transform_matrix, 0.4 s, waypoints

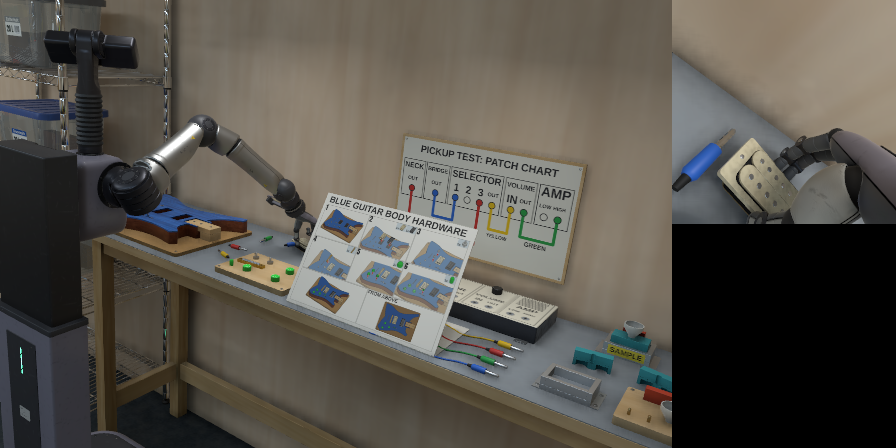R 595 -313 32, 0 0 -100, 93 -37 0, 40, tips 13 12 104, 20 65 105, 5 65 105, -8 34 51. Base. Camera -936 -1417 655, 80 52 -28, 56 -82 8
matrix: 0.370 0.929 -0.001 0.595 0.929 -0.370 0.002 -0.313 0.002 -0.002 -1.000 0.032; gripper: 0.040; thumb: 0.013 0.012 0.104; index: 0.020 0.065 0.105; middle: 0.005 0.065 0.105; ring: -0.008 0.034 0.051
base: 0.000 0.000 0.000

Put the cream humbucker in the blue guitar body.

matrix: 0.166 0.986 -0.003 0.579 0.986 -0.166 0.003 -0.263 0.002 -0.003 -1.000 0.076; gripper: 0.025; thumb: 0.014 0.034 0.100; index: 0.019 0.054 0.103; middle: 0.005 0.053 0.102; ring: -0.008 0.034 0.049
